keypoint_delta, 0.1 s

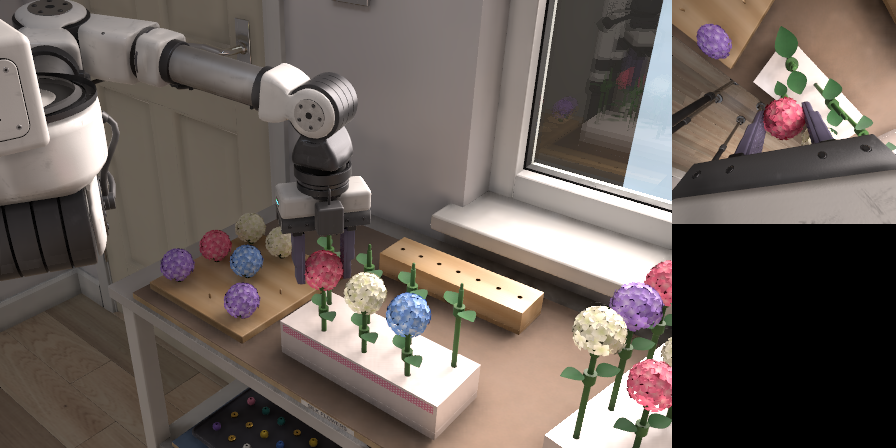R -17 494 773, -1 100 0, 97 1 24, 49. Base. Camera 1408, 0 48 88, 100 0 0

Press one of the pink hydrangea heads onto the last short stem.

R499500500505500501496500499
